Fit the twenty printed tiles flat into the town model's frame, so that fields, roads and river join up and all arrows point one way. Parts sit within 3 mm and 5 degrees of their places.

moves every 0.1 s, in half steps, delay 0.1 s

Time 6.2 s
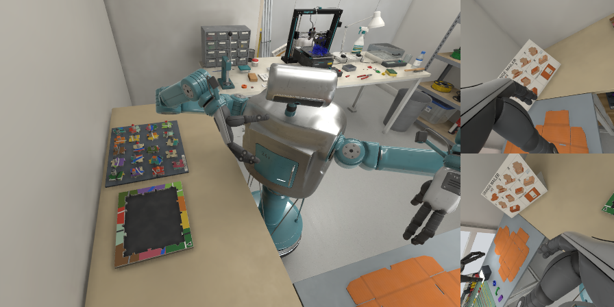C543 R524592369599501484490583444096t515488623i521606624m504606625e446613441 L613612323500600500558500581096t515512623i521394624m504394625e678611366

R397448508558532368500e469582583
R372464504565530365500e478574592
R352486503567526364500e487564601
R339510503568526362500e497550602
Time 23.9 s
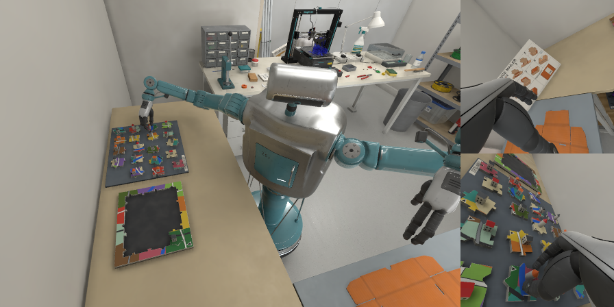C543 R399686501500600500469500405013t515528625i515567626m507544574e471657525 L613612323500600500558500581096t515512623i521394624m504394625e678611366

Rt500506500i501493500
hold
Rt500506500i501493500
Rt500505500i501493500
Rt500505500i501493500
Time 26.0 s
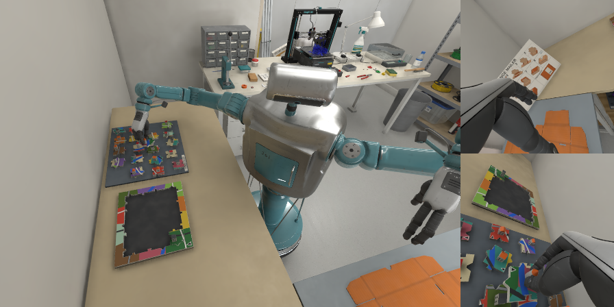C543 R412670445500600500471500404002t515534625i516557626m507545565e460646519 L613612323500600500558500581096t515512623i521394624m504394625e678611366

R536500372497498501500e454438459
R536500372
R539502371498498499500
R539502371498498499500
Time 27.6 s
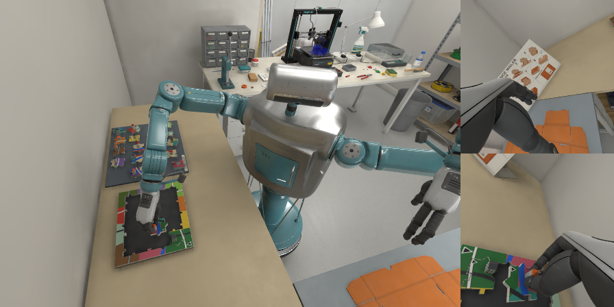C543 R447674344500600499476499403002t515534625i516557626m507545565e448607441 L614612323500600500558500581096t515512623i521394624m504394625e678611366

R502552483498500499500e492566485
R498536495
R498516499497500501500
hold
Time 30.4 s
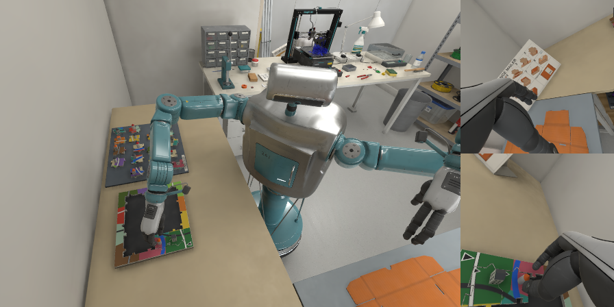C543 R449679342500600496475496403014t515527625i515566625m507544568e446618438 L614612323500600500558500581096t515512623i521394624m504394625e678611366

R499468555500454500500m499500502e480492557
R498484571500444500500m499500502e480492566
R498490580502438501500m500500502e483498565
R499496589503434499500m500500502e485502564
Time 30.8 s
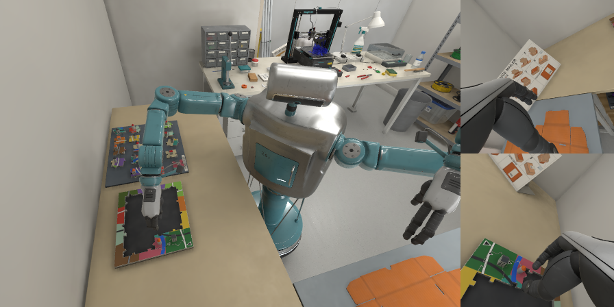C543 R449671352500600497505497400013t515527625i515566625m506544571e443615449 L613612323500600500558500581096t515512623i521394624m504394625e677611366

R500498597503434499500m500500502e489502566
R500500601503434499500m500500502e492500559
R500502601503434499500e494506551
R499502603503434499500
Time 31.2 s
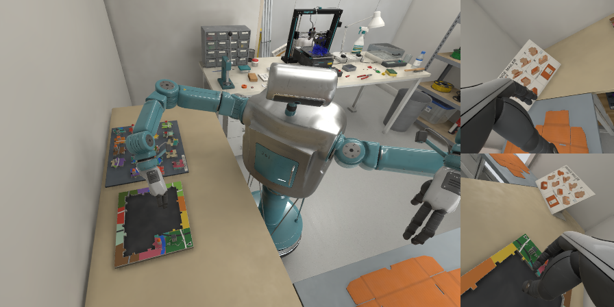C543 R449670372501600498551498414013t515527625i515567625m506543573e441615463 L613612323500600500558500581096t515512623i521394624m504394625e677611366

R499502603502434501500
R499502603502432501500
R499502603504432502500e502498532
R499502603504434502500
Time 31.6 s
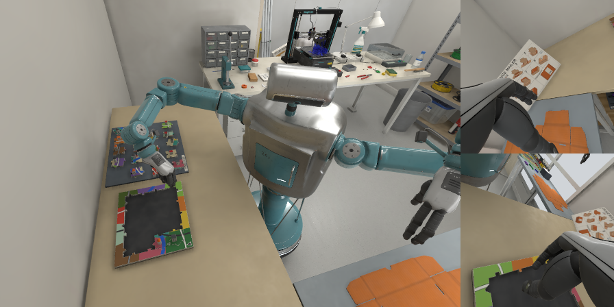C543 R449670394501600498585498448013t515527625i515567625m506543574e440618473 L613612323500600500558500581096t515512623i521394624m504394625e677611366

R499500603502434501500
R498502605504434502500
R497504602504436502500
R499506594504440502500
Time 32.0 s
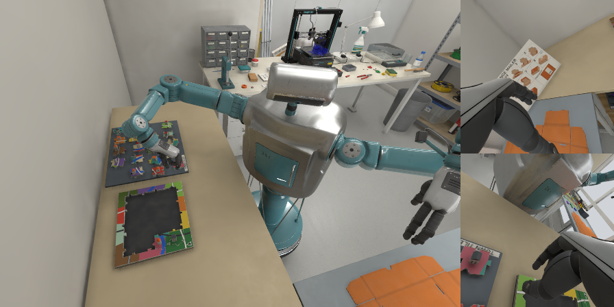C543 R449670418500600499600500500013t515527625i515567625m506543574e441619484 L613612323500600500558500581096t515512623i521394624m504394625e678611366

R500508583504446502500
R499514564504458502500
R498516544504470502500
R498510521502484501500
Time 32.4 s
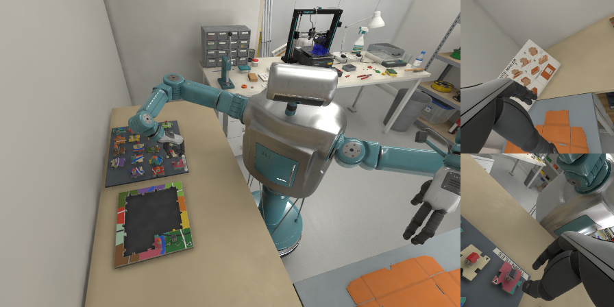C543 R449672433500600499595500532013t515527625i515567625m506543574e442621489 L613612323500600500558500581096t515512623i521394624m504394625e678611366

R500504509
hold
R500500500
R498504499
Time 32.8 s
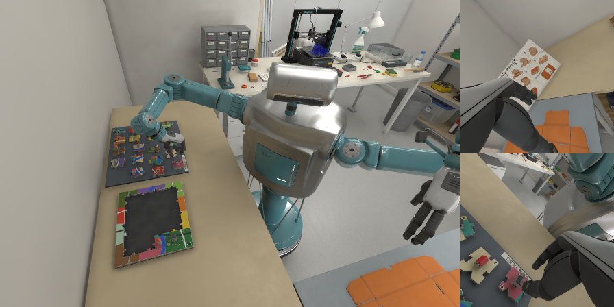C543 R449673436500600500592500539013t515527625i515567625m506543574e443622491 L613612323500600500558500581096t515512623i521394624m504394625e678611366

R500526500e497498496
R502548501e496496494
R502548501
R500540500
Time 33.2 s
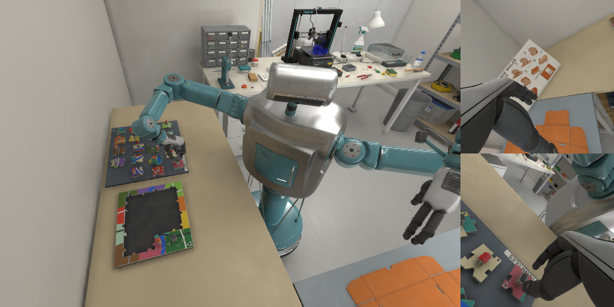C543 R449679436500600500592500538013t515527625i515567625m506543574e442621490 L613612323500600500558500581096t515512623i521394624m504394625e678611366

R500530500
R500522500
hold
hold
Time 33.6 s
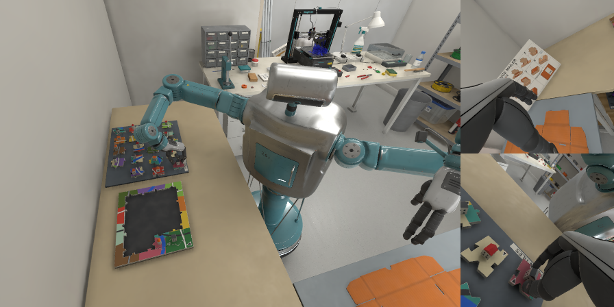C543 R449686436500600500592500538013t515527625i515567625m506543574e442622489 L613612323500600500558500581096t515512623i521394624m504394625e677611366

hold
R500500500
Rt500505499i500498500
Rt500507499i500496500
Rt500506500i500496500
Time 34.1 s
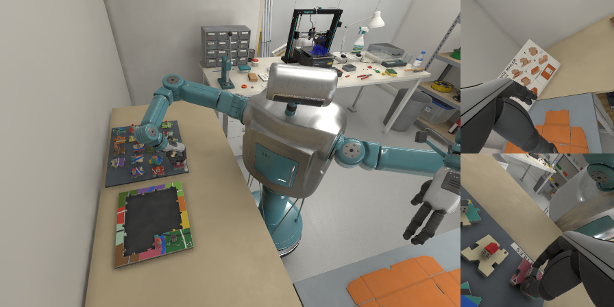C543 R449686436500600500592500538010t515529624i515566625m506543574e442622489 L613612323500600500558500581096t515512623i521394624m504394625e677611366

Rt500504500i500495500
Rt500504500i500495500
Rt500504500i500495500
Rt500503499i500497499
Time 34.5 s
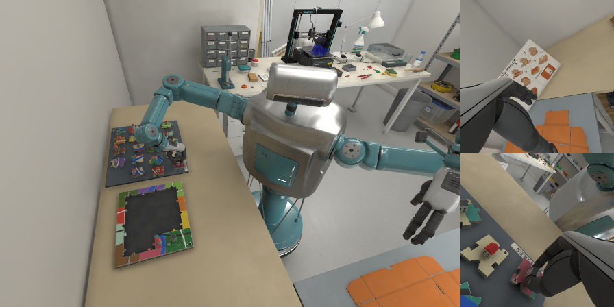C543 R449686436500600500592500538003t515534625i515561626m506543574e442622489 L613612323500600500558500581096t515512623i521394624m504394625e677611366

Rt501506498i501494498m500500497
R500496500
R500474500t501508498i501493498m500500497
R500452500m500500497
R500450500501508498500m500500497
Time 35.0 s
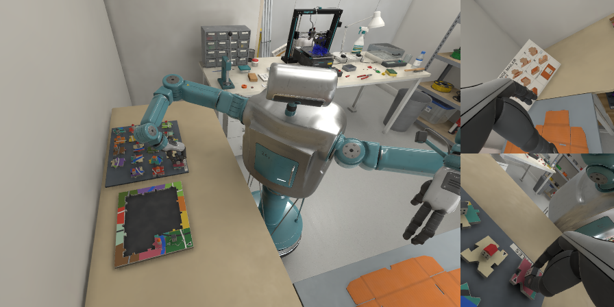C543 R449682436500600500592500538002t515535624i516560626m506544571e442621490 L613612323500600500558500581096t515512623i521394624m504394625e677611366

R500460500501520498500m500500497
R500476500500538500500
R500488500500554500500m500500497
R500494500501562498500
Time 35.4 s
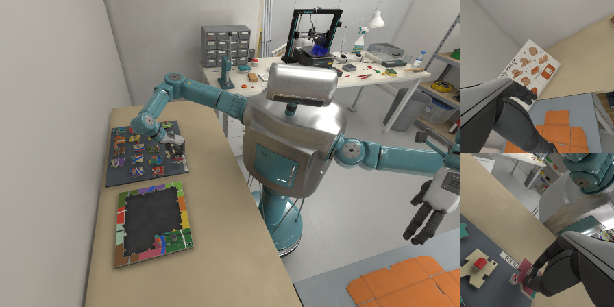C543 R449675436500600500598500519002t515535624i515560626m507544568e444623496 L613612323500600500558500581096t515512623i521394624m504394625e677611366

R498496499501566498500
R498500499500568500500m500501498
R500504500500570500500
R500506500500566500500
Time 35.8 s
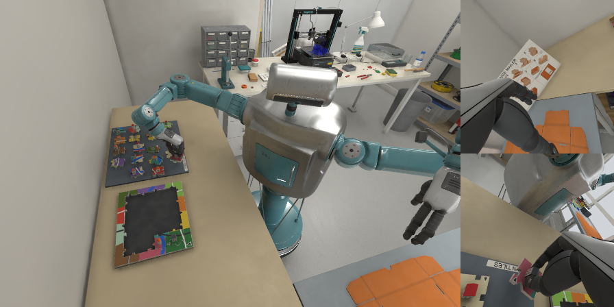C543 R449674436500600500595500470003t515535624i515560626m507545565e449630507 L613612323500600500558500581096t515512623i521394624m504394625e677611366

R498506499498560499500
R500512500498548499500
R500520500500532500500
R500532500500516500500
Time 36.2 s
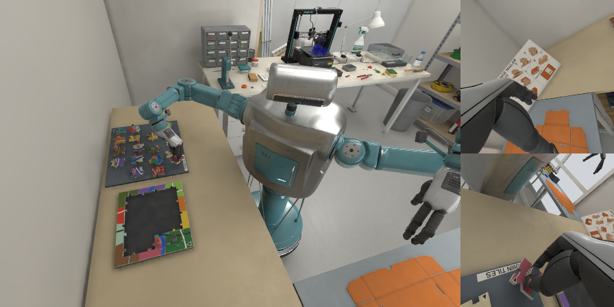C543 R449677436501600499576499435003t515535624i515560626m507545564e454638514 L613612323500600500558500581096t515512623i521394624m504394625e677611366

R500538500
R499526502
hold
hold
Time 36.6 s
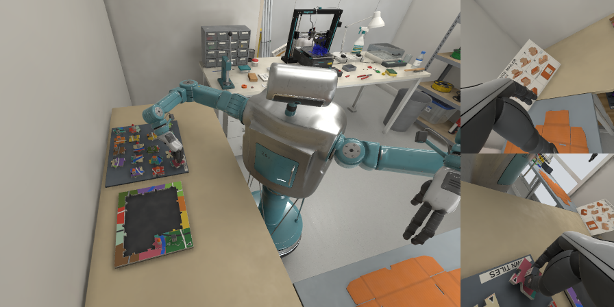C543 R449683436501600499573499432003t515535624i515560626m507545564e455639515 L613612323500600500558500581096t515512623i521394624m504394625e677611366

hold
R500502500
R500506500500498500500
R499510502501496498500
R499512502
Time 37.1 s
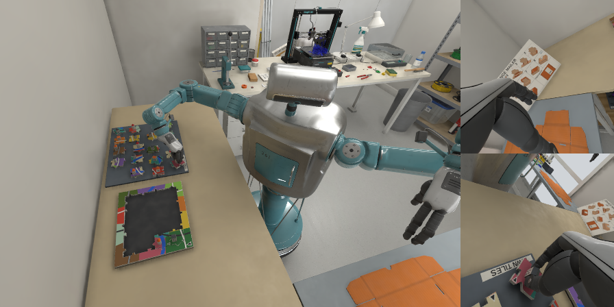C543 R449683436501600499574499432003t515535624i515560626m507545564e455639515 L613612323500600500558500581096t515512623i521394624m504394625e677611366

R500512500500498500500
R500512500
R500508500
hold
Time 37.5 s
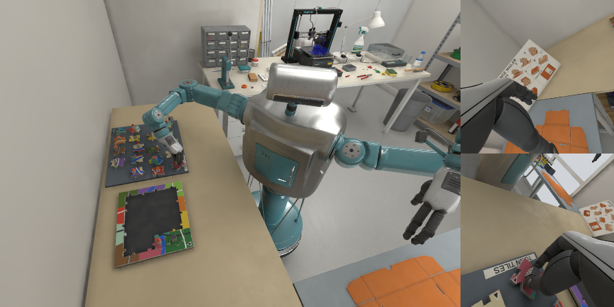C543 R449686436501600500575499433003t515535624i515560626m507545564e455639515 L613612323500600500558500581096t515512623i521394624m504394625e677611366

hold
R500502500t500503499i501496499
R500504500t501500500i500499500
Rt500499500i500501500
R500502500t500499500i500502500
R500500500t500498500i500502500
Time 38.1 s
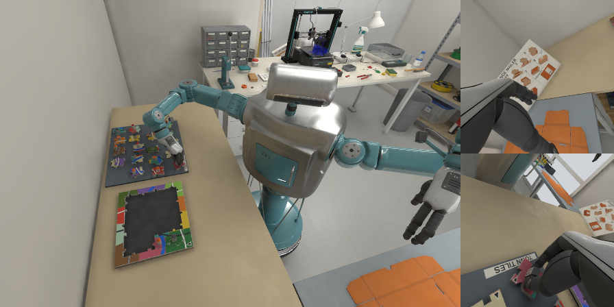C543 R449686436501600499575499433005t515533625i516561626m507545564e455639515 L613612323500600500558500581096t515512623i521394624m504394625e677611366

R500496500t500497500i500503500e499492502
R500480500t500493500i499504500m500500502
R500464500t500495500m500497504
R500450500t500497500m500498505
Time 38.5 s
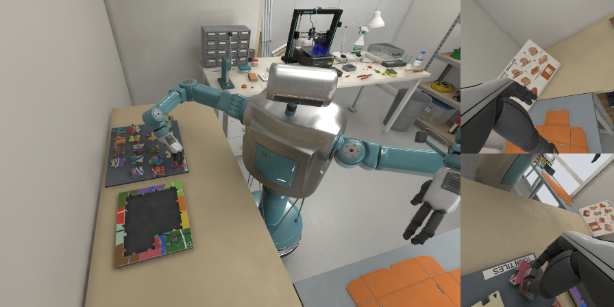C543 R449684436501600500575499433011t515529625i515565626m507545565e455638515 L613612323500600500558500581096t515512623i521394624m504394625e677611366

R500446500m500500503
R500458500m500500502
R501476498501500503500m500500502
R501490498
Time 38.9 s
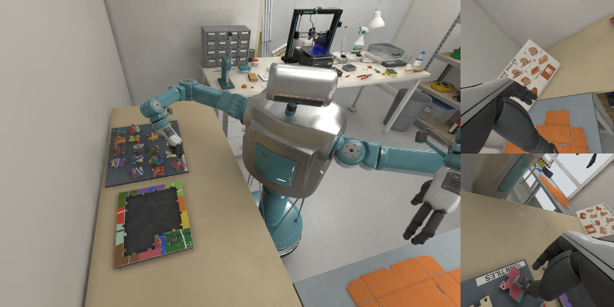C543 R449674436500600500575499433013t515527625i515567626m507543570e454637514 L613612323500600500558500581096t515512623i521394624m504394625e677611366

Rm500500502
Rm499500502
Rm499500502
R500504500m500500502
R502526501m500501502
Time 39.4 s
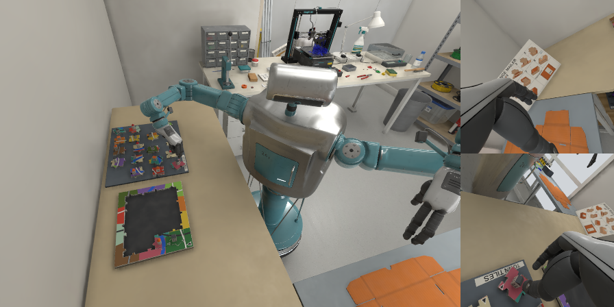C543 R449673436500600500575500433013t515527625i515567626m506543572e454637514 L613612323500600500558500581096t515512623i521394624m504394625e677611366

R500548500
R500550500
R500540500
R500530500
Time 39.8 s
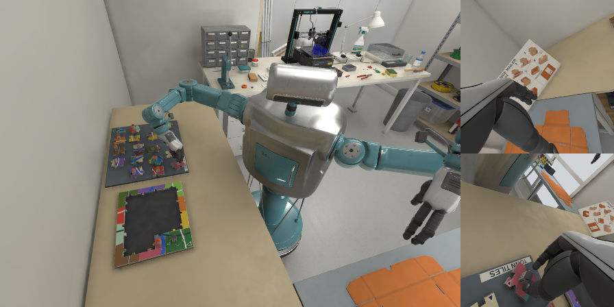C543 R449682436500600500575500433013t515527625i515567626m506543574e455638515 L613612323500600500558500581096t515512623i521394624m504394625e677611366

R499522502
R500510500
R500504500
hold
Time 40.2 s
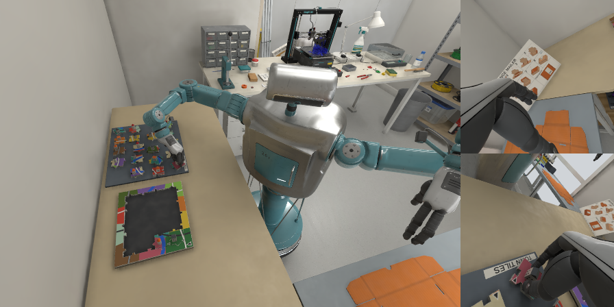C543 R449686436500600500575500433013t515527625i515567626m506543574e455638515 L613612323500600500558500581096t515512623i521394624m504394625e677611366

hold
Rt500503500i501495500
Rt500506500i501493500
Ri501493500
Rt500505500i501493500
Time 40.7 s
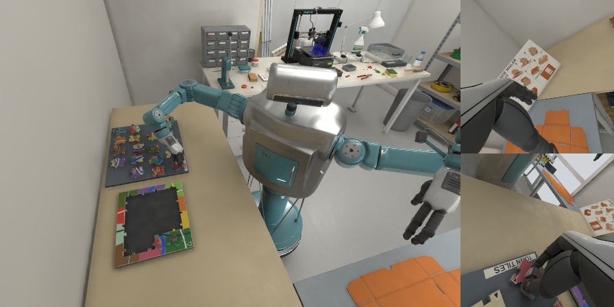C543 R449686436500600500575500433007t515531625i516562626m506543574e455638515 L613612323500600500558500581096t515512623i521394624m504394625e677611366

Rt500505500i501493500
Rt500503499i500496498
Rt501507498i501493497m500500497
Rt501507497
